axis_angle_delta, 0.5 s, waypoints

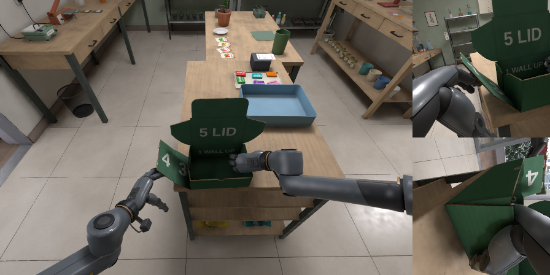R 549 -140 805, 65 2 -76, -10 99 -6, 23, tips 17 27 124, 25 66 125, 6 67 125, -14 67 121. L 416 141 840, 33 -49 -81, -94 -11 -32, 96, tips 17 13 122, 29 -108 123, 6 -107 125, -18 -107 121. Base. Head 0 49. Camera 126 1 1437, 66 0 -75, 0 -100 0

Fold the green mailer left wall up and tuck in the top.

right position: 0.1 -0.1 -0.8; rotation: 0.05 -1.00 0.07 1.4; gripper: 2.0; thumb: 0.0 0.3 -0.1; index: 0.0 0.0 0.0; middle: 0.0 0.0 0.0; ring: 0.0 0.1 0.0
left position: 2.7 -6.2 -0.2; rotation: -0.22 0.43 0.87 14.1; thumb: 0.0 0.0 0.1; index: 0.0 0.1 0.0; middle: 0.0 0.0 0.0; ring: 0.0 0.0 0.1
base: 0.0 0.0 0.0
